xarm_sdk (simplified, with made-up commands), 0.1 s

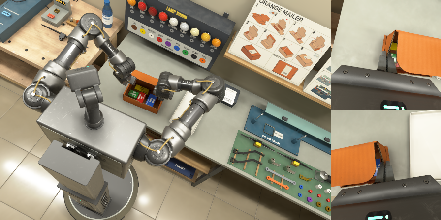R 522 -153 156, 50 4 -87, 9 -100 1, 2. L 511 68 154, 49 1 -87, 0 -100 -1, 2. Base. Camera -244 -242 1369, 48 3 -88, 38 -91 18
right.set_servo_cartesian([522.1, -152.7, 156.4, 179.3, -29.7, 5.5])
right.set_gripper_position(17)
left.set_servo_cartesian([511.2, 67.9, 154.3, -179.4, -29.3, -0.6])
left.set_gripper_position(18)
base.move(0.0, 0.0, 0.0)

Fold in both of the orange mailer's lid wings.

right.set_servo_cartesian([507.4, -147.9, 138.6, 180.7, -35.6, 0.3])
right.set_gripper_position(0)
left.set_servo_cartesian([498.4, 62.4, 138.5, -180.9, -35.2, 4.7])
left.set_gripper_position(0)
